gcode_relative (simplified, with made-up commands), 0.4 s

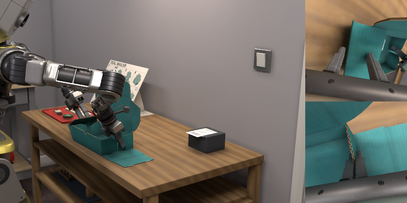R 463 -169 833, 47 0 -88, 1 -100 0, 2. L 439 122 886, 26 -56 -79, -1 -81 58, 47. Base. Camera -422 -1635 1423, 56 79 -23, 82 -58 1

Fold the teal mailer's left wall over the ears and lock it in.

T1 G91 G1 X0.0 Y-0.5 Z0.3 A0.0 B0.0 C0.0 S0.0
T2 G91 G1 X-0.2 Y-35.5 Z1.4 A0.4 B-0.2 C-0.1 S38.3
